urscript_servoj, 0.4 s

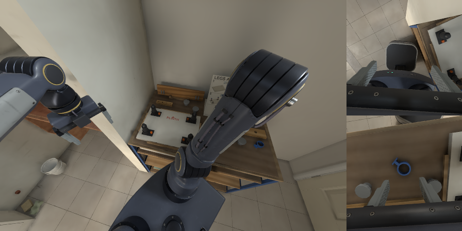R joints 40 -7 -55 127 -7 38 -28, 23 -482 125, 0 0 -100, 89 46 0, 60. L joints -44 25 0 80 -14 89 47, 377 -15 366, 0 0 -100, 0 -100 0, 110. Torso joints 580. Base. Head -46 52. Camera 23 -56 727, 42 -44 -79, -73 -69 0
servoj([0.7032, -0.1302, -0.9526, 2.2138, -0.1212, 0.6549, -0.4948]) # right
rq_move(116) # right
servoj([-0.7726, 0.4355, 0.0076, 1.3989, -0.2493, 1.5602, 0.8146]) # left
rq_move(0) # left
set_torso([0.580])
set_base([0.000, 0.000, 0.0000])
set_head([-0.8111, 0.9090])

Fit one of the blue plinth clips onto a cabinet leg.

servoj([0.7408, 0.1382, -1.0417, 2.2441, 0.3802, 0.5076, -0.9688]) # right
set_base([0.000, 0.000, -0.0001])
set_head([-0.8100, 0.9085])
